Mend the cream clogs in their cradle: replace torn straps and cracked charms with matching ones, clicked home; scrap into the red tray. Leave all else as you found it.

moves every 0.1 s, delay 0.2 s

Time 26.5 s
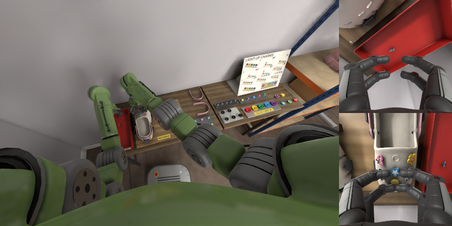C560 R447667352503599488404500471016t518483627i518515627m482506629r482494629e496594304 L406662334486599498467494406022t519519631i518481631m482481630r482519630e439623266 E495560

R506527488504501501500e512527481 Le500502500
R506526488505500501500
R507526488505500500500
hold
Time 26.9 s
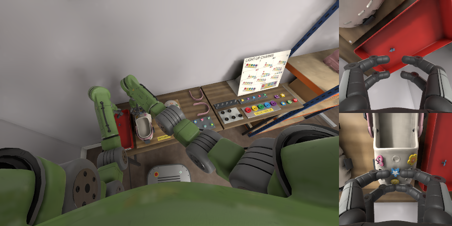C560 R447668352501600495404499471016t518484626i518516626m482506630r482494630e499599299 L406663334486599498467494406022t519519631i518481631m482481630r482519630e439625266 E495560

hold
R506527488
hold
Rt500512498i500483496m500486490r500514490
Rt500517495i500476490m500479484r500521484
Rt500518494i500474489m500478482r500522482
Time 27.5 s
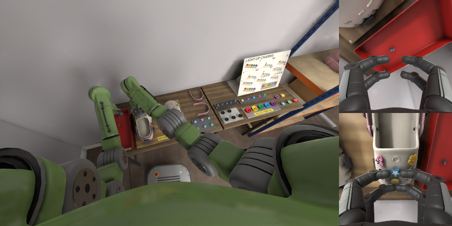C560 R447668351500600497404500471016t518484626i518516626m482506630r482494630e500601298 L406663334486599498467494406022t519519631i518481631m482481630r482519630e439625266 E495560

hold
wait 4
R506525489t500509498i500486496m500487492r500513492
R506522489t500501500i500498500m500499500r500501500
R505517491t500499500i500500501m500501500r500499500
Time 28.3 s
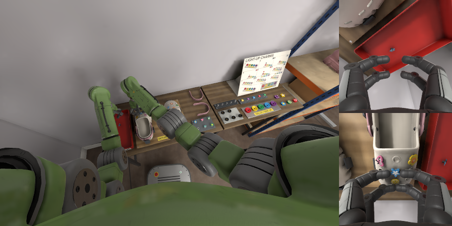C560 R447668351501600497404500471016t518484626i518516626m482506630r482494630e500601298 L407663334486599498467494406022t519519631i518481631m482481630r482519630e439625266 E495560

R504510493501500500500t500498501i500500502m500502500r500498500
R503503495t500497501i500502502m500503500r500497500
R503497497500500500500t500496502i500503502m500503500
R502493500499500500500t500496502i500504502r500498500
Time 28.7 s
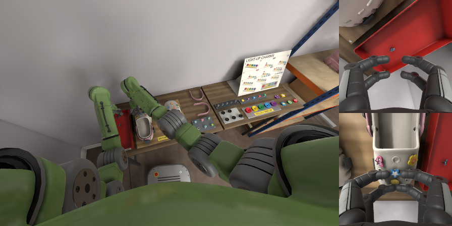C560 R448668351501600497404500471017t518483624i518516624m482507629r482493629e501601297 L407663333487599498467494406022t519519631i518481631m482481630r482519630e440625265 E495560

R500490503498500500500i500503502
R499490504496500499500t500500502i500502503m500506501r500493501
R499490504494500498500t500502503i500501503m500509501r500490501
R500491504494500498500i500499503m500509501
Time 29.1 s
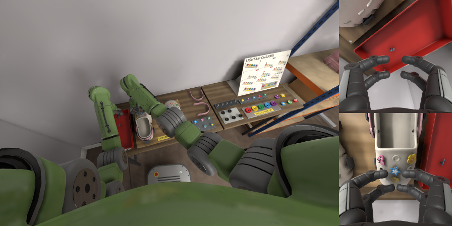C560 R448665351501600494404499471025t518479626i518520626m482509629r482491630e500599298 L407663333486599498467494406022t519519631i518481631m482481630r482519630e439625265 E495560

R500493502496501499500t500502502i500498502
R501496500498501499500
Rt500500501i500499501
hold
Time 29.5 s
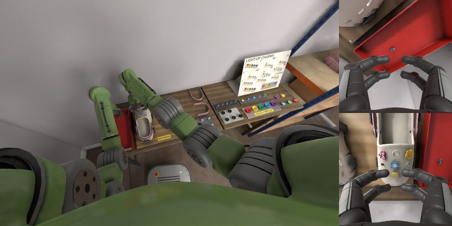C560 R447662352504599487404500472022t518481630i518519630m482518631r482481631e497591303 L407663333487599498467494406022t519519631i518481631m482481630r482519630e440625265 E495560

hold
hold
hold
hold
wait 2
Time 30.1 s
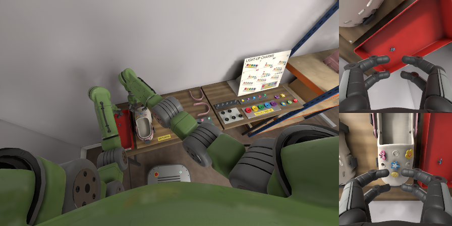C560 R447662353504599486404500472022t518481630i518519631m482519631r482481631e496590304 L407663333487599498467494406022t519519631i518481631m482481630r482519630e440625265 E495560

R501500497501493503500
R500502496502488506500
R501507495502487506500 L501499499
R502509495502489505500
R502508495
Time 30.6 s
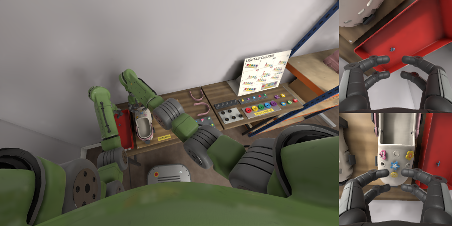C560 R447663352502599488407497464022t518481630i518519631m482519631r482481631e498593302 L407663333487599498467494406022t519519631i518481631m482481630r482519630e440625265 E495560

R501505497500498501500
R501502498
R501501499
Rt500503500i500497500m500497500r500503500
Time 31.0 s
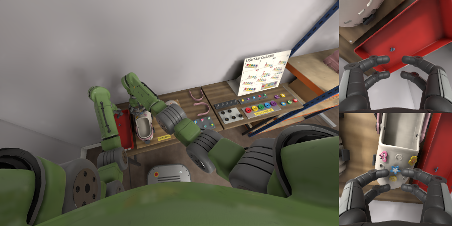C560 R447666351498599489411493455022t518481630i518519631m482519631r482481631e500597300 L407663333487599498467494406022t519519631i518481631m482481630r482519630e439625265 E495560

Rt500505500i500495500m500495500r500505500
Ri500495500
Rt500501500i500495500m500495500r500505500
Rt500498500i500500499m500495500r500505500
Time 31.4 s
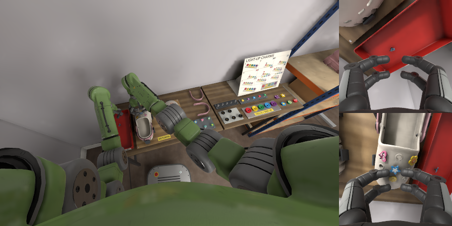C560 R447666351498599489411494455017t518483630i518517631m482517631r482483631e500597300 L407663333487599498467494406022t519519631i518481631m482481630r482519630e440625265 E495560

Ri500500499m500495500r500505500
Rm500495500r500505500
Rm500495500r500505500
Rm500495500r500505500
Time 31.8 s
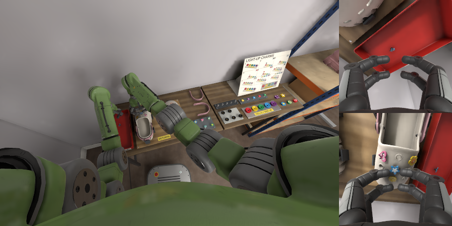C560 R447666351498599489411494455018t518482631i518516631m482511631r482489631e500597301 L407663333487599498467494406022t519519631i518481631m482481630r482519630e440625265 E495560

Rt500502499i500499499m500499499r500501499
Rt500506498i500493498m500495497r500505497
Rt500510496i500488494m500490493r500510493
Rt500511495i500485493m500487492r500513492
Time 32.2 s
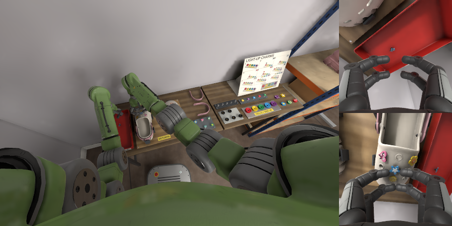C560 R447666351498599489411494455018t518482631i518516630m482507631r482493631e500597300 L407663333487599498467494406022t519519631i518481631m482481630r482519630e440625265 E495560

Rt500510495i500485492m500489493
Rt500511495i500484492m500488493
hold
hold
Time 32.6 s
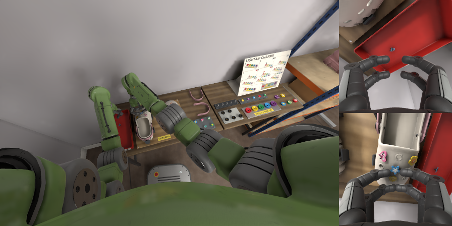C560 R447666351498599489411494455016t519484631i518516631m482506629r482494629e500597301 L407663333487599498467494406022t519519631i518481631m482481630r482519630e440625265 E495560

R501501498t500516490i500476484m500481486r500520486
Rt500523483i500467473m500472475r500528475
R502502498t500524482i500466471m500471473r500529473
R502503497i500465471m500471474r500529474
R502504497
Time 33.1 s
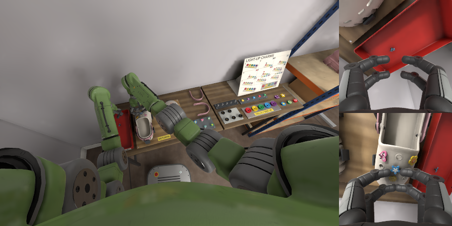C560 R447666351498599489411494455016t519484631i518516631m482505629r482495629e500597301 L407663333487599498467494406022t519519631i518481631m482481630r482519630e439625265 E495560

hold
R502505496
hold
hold
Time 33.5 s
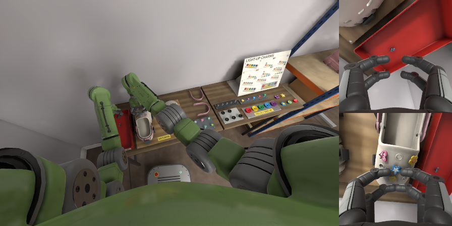C560 R447666351498599489411494455016t520484631i518517631m482505629r482495629e500597301 L407663333486599498467494406022t519519631i518481631m482481630r482519630e439625265 E495560

R502507496
R502509495
R502511494
R503513494
R503515493
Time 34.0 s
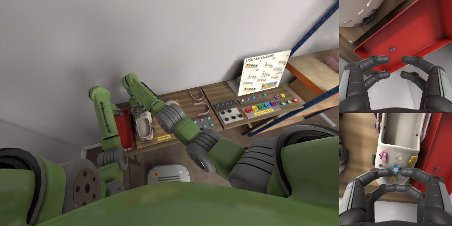C560 R447666351498599490411493455016t520484630i518517631m482505629r482495629e499597301 L407663333486599498467494406022t519519631i518481631m482481630r482519630e439625265 E495560

R503516493
R503516493t498525484i500465473r500529473
hold
hold
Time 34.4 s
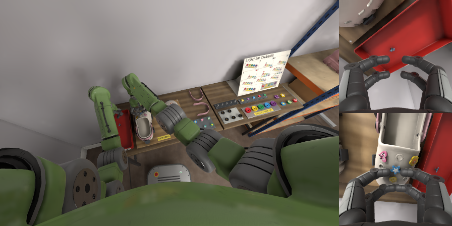C560 R446667352498599489411493455017t520484629i518517630m482505629r482495629e499597301 L406663334486599498467494406022t519519631i518481631m482481630r482519630e439625266 E495560

R502515494
Rt502520488i500471482m500476481r500524481
R502514495t501507498i500488496m500491495r500510495 L500500500499502500500
R502512495t500499500i500499501m500499500r500501500 L500499500498504501500
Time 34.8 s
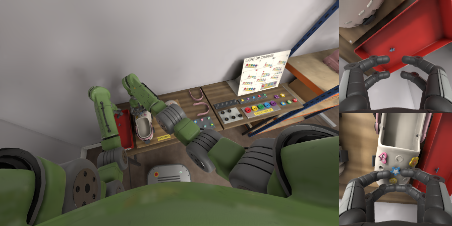C560 R447667351498599489411493455017t517484629i518517630m482505629r482495629e499597301 L406663334486599498467494406022t519519631i518481631m482481630r482519630e439625266 E495560

R502509495i500501501m500501500r500499500 L501498500496507502500
R502505496500500500500t499498501m500501499r500498499 L502498500495510503500
R503501497t499498502i500503502m500501499 L503497500493512503500
R503498498i500503503 L503496500492514503500
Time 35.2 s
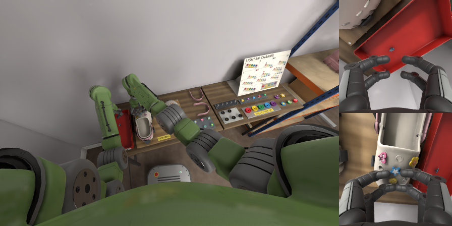C560 R447667351498599489411493455017t518483627i518516628m482506630r482494631e500597301 L407663334485599496462491408022t519519631i518481631m482481630r482519630e439624266 E495560

R502495499t500498502i500503503 L503496500492515504500
R502493500501502500500i500503503 L503496500492515504500
R503489500501504500500t500500501i500502501m500501500r500499500 L503497499491514503500
R506486500501506499500t501500501i500500499m500507501r500493501 L503496500491514502500
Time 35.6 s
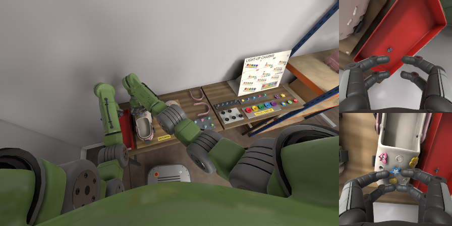C560 R447667350498599488411493455021t517481629i518518630m482508630r482492630e500597300 L407662333479597489446479418022t519519631i518481631m482481630r482519630e440623269 E495560

R515484501501510498500i500499499m500511501r500489501 L504496500491514502500
R527485502501514497500 L507496501491514502500
R540488502501518496500t501501500 L516495502491514502500
R550491501501521496500 L525494503491513502500
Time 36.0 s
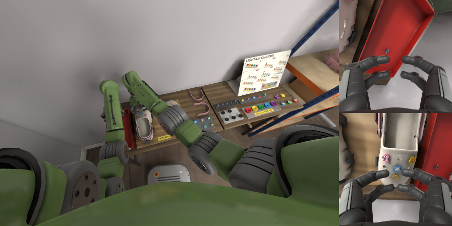C560 R450662351498599490407495463022t518481630i518519631m482513630r482487630e502598299 L408661334472594481432467435022t519519631i518481631m482481630r482519630e441621272 E495560

R556493501502522496500 L535492504491512501500
R559495501502522495500 L543492505492511500500
R559496501502522495500 L546493508492510500500
R558496501502522496500 L546496511492510500500
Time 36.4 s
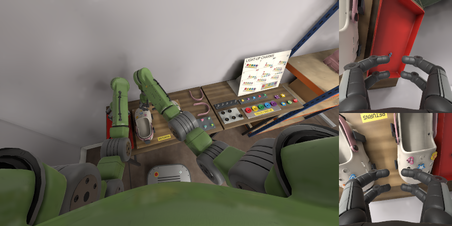C560 R469658352501600493400500491021t519481630i518519630m482518631r482482631e514603294 L417658335466591475422458454022t519519631i518481631m482481630r482519630e445615275 E495560

R557499501502522496500 L546499515491510500500
R557502501502521495500 L545503517491510500500
R557506500503522495500 L543505518492509500500
R557508499503522496500 L541507516494508499500
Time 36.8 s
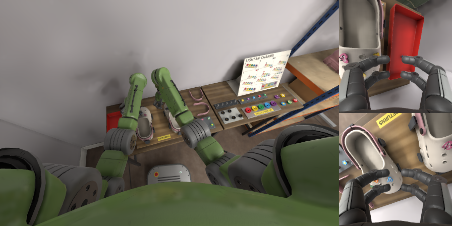C560 R492656353504600495403505522021t519481630i518519630m482519631r482481631e525608289 L436657340461587469416453472022t519519631i518481631m482481630r482519630e452605282 E495560

R557509498503522497500 L535508513496506499500
R557510498503522496500 L528509509497504499500
R556511497504522496500 L518508505
R554513497504521497500 L510505502
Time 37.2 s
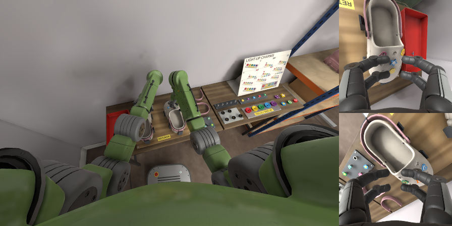C560 R519659353507600498417507555021t519481630i518519630m482519631r482481631e537614281 L453660347457583465414450488022t519519631i518481631m482481630r482519630e462600295 E495560

R551518494504521497500 L504503500
R548523492504522497500
R545529489505522497500 Le500492501
R543531488505521497500
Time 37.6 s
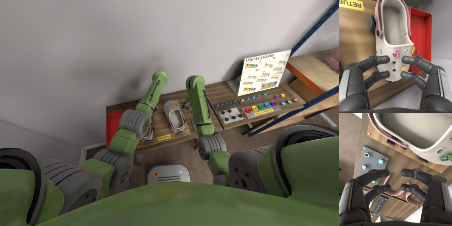C560 R539665352511599500435507576021t519481630i518519630m482519631r482481631e542619277 L458662349457583464414451489022t519519631i518481631m482481630r482519630e463600297 E495560

R539530487505519497500
R533525489504516498500
R522518492503511499500
R513511495502507499500
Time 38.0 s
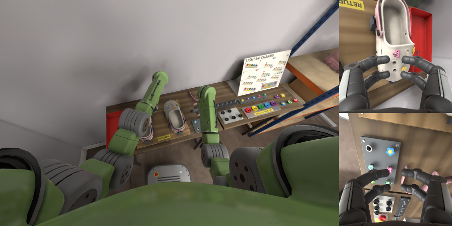C560 R557677348514599503461503592021t519482630i518519630m482519631r482481631e546627270 L458662349457583465414451489022t519519631i518481631m482481630r482519630e463598297 E495560

R506504497
R502501498501501499500
hold
hold
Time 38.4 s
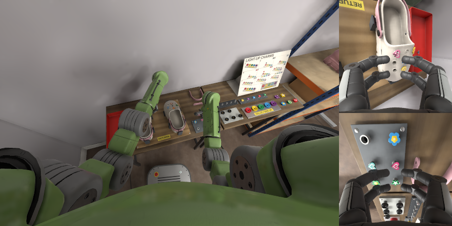C560 R564683346516599504473500596021t519481630i518519630m482519631r482481631e547630266 L458662349457583465414451489022t519519631i518481631m482481630r482519630e463598297 E495560

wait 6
R499499499
R498499500 L498499499
hold
R498500499
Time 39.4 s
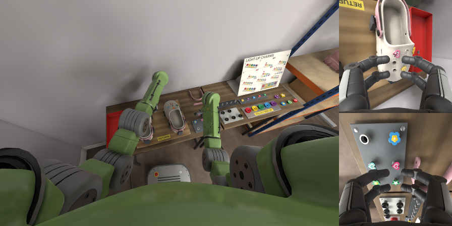C560 R564683346516599505473500596021t519481630i518519630m482519631r482481631e547630266 L458662349457583465414451489022t519519631i518481631m482481630r482519630e463598297 E495560

hold
hold
R499501499 L498502497
R499504499 L497504495
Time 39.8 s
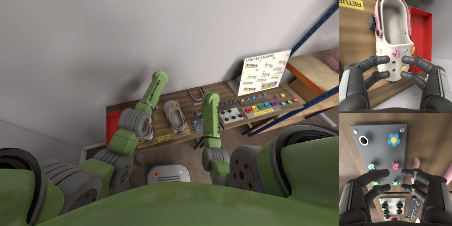C560 R564683346516599505473500596021t519481630i518519630m482519631r482481631e547630266 L457662349457583465414451489022t519519631i518481631m482481630r482519630e463598297 E495560

R498508498500501500500 L495507494501500500500
R498509498 L494508494
R499507498 L495507494
R500503499
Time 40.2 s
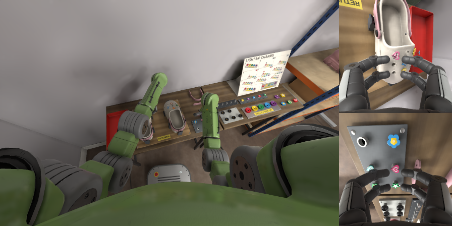C560 R563686346516599504473500596021t519481630i518519630m482519631r482481631e547630266 L456665347457584465414451488022t519519631i518481631m482481630r482519630e463600296 E495560

L499501498
hold
hold
Rt500504500i500497500m500497500r500503500 Lt499497500i500503500m500502500r500497500
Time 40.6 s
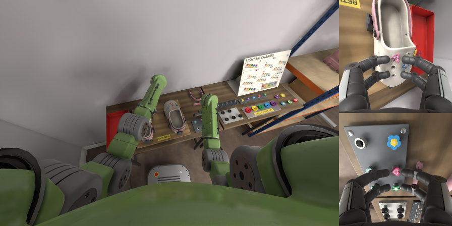C560 R563687346516599504474500596021t519481630i518519630m482519631r482481631e547631266 L455666347457584465414451488022t519519631i518481631m482481630r482519630e462602294 E495560

Rt500506500i500495500m500495500r500505500 Lt499495500i500505500m500504500r500495500
Rr500505500 Li500505500
Rt500504500i500495500m500495500r500505500 Lt500496500i500505500m500504500r500495500
Rt500498500i500499500m500495500r500505500 Lt500497500i500501500m500504500r500495500
Rm500495500r500505500 Lt500502500m500504501r500495500
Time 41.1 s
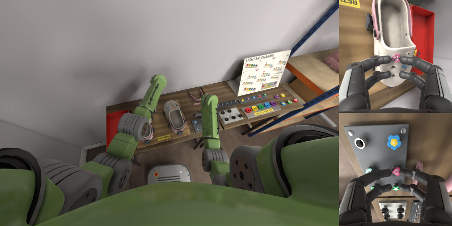C560 R563687346516599504474500596013t519486631i518516631m482515631r482485631e547631266 L455666347457584465414451488015t518515631i518484631m482484630r482515630e462602294 E495560

Ri500500499m500495500r500505500 Li500500499m500504500r500495500
Rm500495500r500505500 Lm500505500r500495500
Rm500495500r500505500 Lm500505500r500495500
Rt500503499i500496499m500497498r500503498 Lm500505500r500495500
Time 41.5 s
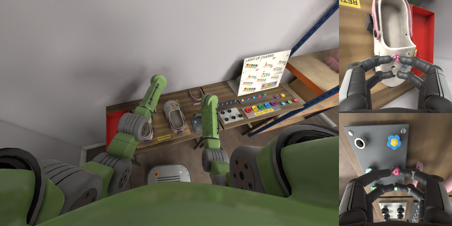C560 R563687346516599504474500596014t519484631i518515631m482510631r482491631e547631266 L455666347457584465414451488015t518515631i518485631m482488631r482510631e462602294 E495560

Rt500508496i500490495m500492494r500508494 Lm500505500r500497500
Rt500506500i500496500m500497499r500503499 Lt500496499i500504498m500503498r500497498
Rt500504498i500496498m500495498r500505498 Lt500492497i500510495m500508494r500492494
Rt500507496i500490494m500490495r500510495 Lt500489494i500515491m500513490r500486489
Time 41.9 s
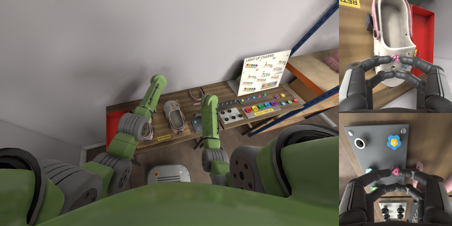C560 R563687346516599504474500596013t519485631i518514630m482506629r482494629e547631266 L455666347457584465414451488016t518516631i518484631m482493631r482506631e462602294 E495560

Rt500510493i500483490m500485490r500515490 Li500516491
Lt500489494i500517491m500514491r500485491
Rt500511493m500484490r500516490
hold
Li500518490
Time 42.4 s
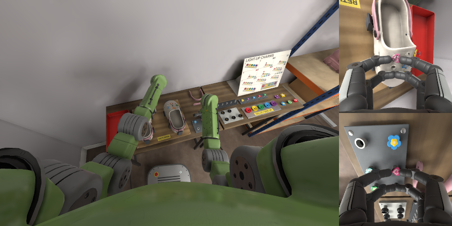C560 R563687346516599504474500596013t519486631i518515631m482506630r482494630e547631266 L455666347457584465414451488013t518514631i518485631m482493630r482505630e462602294 E495560

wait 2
L498501499497499499500t501484489i500525483m500522484r500479483
L498502499492496498500t501479484i500531475m500528476r500473475
R499500500 L498503498491495499500i500532475r500473475
L498502498493496499500t499478484i500533474m500528476r500472475
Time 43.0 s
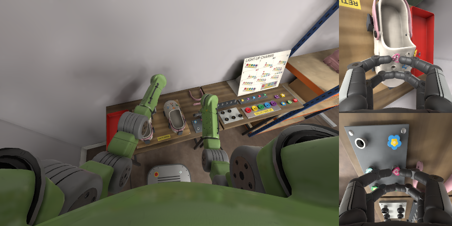C560 R563687346516599504474500596013t519486631i518515631m482506631r482494631e547631266 L455666347459583462413451489013t518513631i518485631m482494629r482504630e462601296 E495560

hold
L498501497498498500500t499477483i500532475
L498501498498498500500
L498502498498499499500
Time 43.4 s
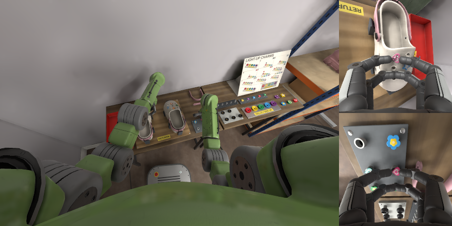C560 R563687346516599504474500596013t519486631i518515631m482506631r482494631e547631266 L455667346461579453413451489013t517514631i518485631m482494629r482504629e462596303 E495560

L498502497498499499500
L498503497497498500500i500533473
L498503497497498500500
L498503497497498500500
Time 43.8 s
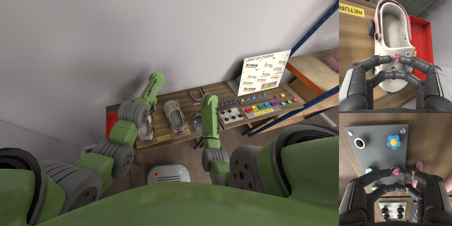C560 R563687346516599504474500596013t519486631i518515631m482506631r482494631e547631266 L455667347463578450413451489012t518513632i518485632m482494629r482504629e462594306 E495560

L497503497497498499500
L497503496496498499500
L497503496496498500500
L497503496496498500500
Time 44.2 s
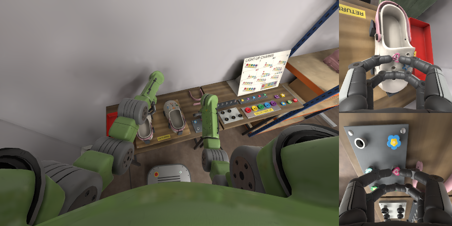C560 R563687346516599504474500596013t519486631i518515631m482506631r482494631e547631266 L455666347464578448413452488012t518513632i518485633m482494629r482504629e462594308 E495560

L497503496496498500500
hold
hold
hold
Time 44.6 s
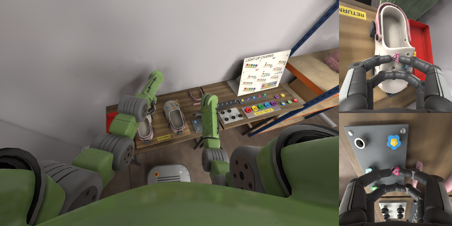C560 R563687346516599504474500596013t519486631i518515631m482506631r482494631e547631266 L455666347465576446413451488012t518513633i518485633m482494629r482504629e462592310 E495560

hold
L497503495496498500500
hold
L497503496495498499500t501478480i500533470m500528477
L497503496496498499500
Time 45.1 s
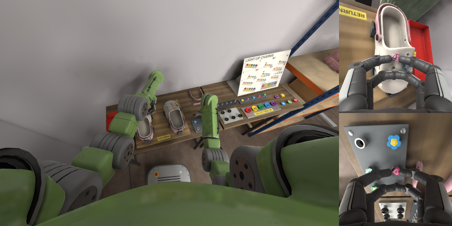C560 R563687346516599504474500596013t519486631i518515631m482506631r482494631e547631266 L455666347465575444413451488012t518513633i518485633m482494629r482504629e462592311 E495560

L497503495496498500500
R499500499 L497503495t497478484
hold
Lt498480488i500534468
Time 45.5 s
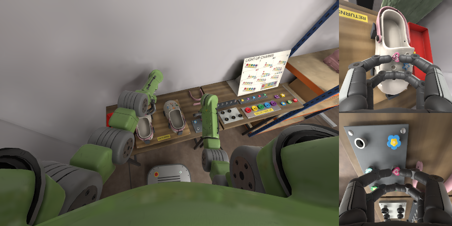C560 R563687346516599504474500596013t519486631i518515631m482506631r482494631e547631266 L455666347467574441413451488013t521513630i518484633m482494629r482504629e462590314 E495560

Lt500492499i500525476
Lt500495504i500523480
Lt500514513i500502502m500502502r500500502
Lt500508512i500503501
